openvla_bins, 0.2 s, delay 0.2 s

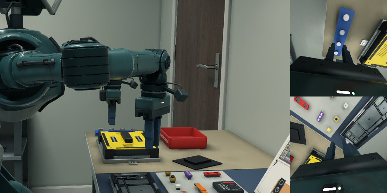R 18 119 1110, -3 99 14, -45 11 -89, 23. L -123 90 1589, -3 99 15, 21 15 -97, 23. Base. Camera 371, 3 -99 -14

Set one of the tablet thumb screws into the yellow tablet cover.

128 128 128 128 128 128 54 128 136 128 128 128 128 54 128 128 128
